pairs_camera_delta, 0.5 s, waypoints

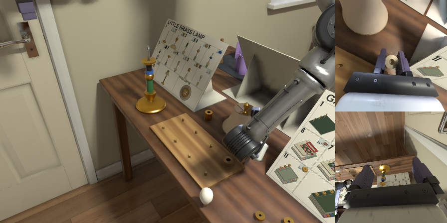R -447 -318 781, 0 81 59, -53 -50 68, 94. L 268 116 777, 46 20 87, 79 36 -50, 26. Base. Camera 615, 0 -81 -59

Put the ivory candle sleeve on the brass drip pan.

R: position x=+0 y=+0 z=+0 | L: position x=-54 y=-97 z=-6 rotation rx=+0.4 ry=-4.5 rz=-3.1 grip=-9
